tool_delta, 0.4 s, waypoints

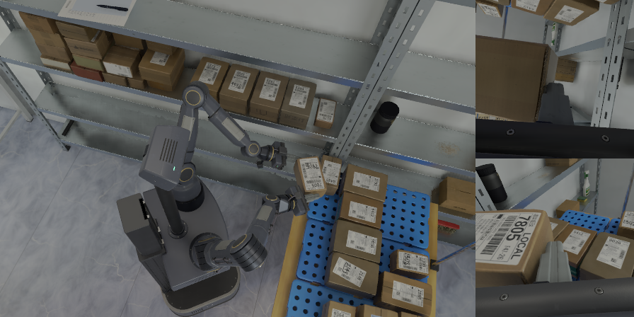R 352 1421 614, 88 33 33, 33 7 -94, 0. L 293 1419 784, 94 34 -2, 0 7 100, 0. Base. Camera 2583, 2 87 49, 100 -2 0

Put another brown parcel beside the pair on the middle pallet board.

R433559519483502506501 L556443572522502507501 B500500500
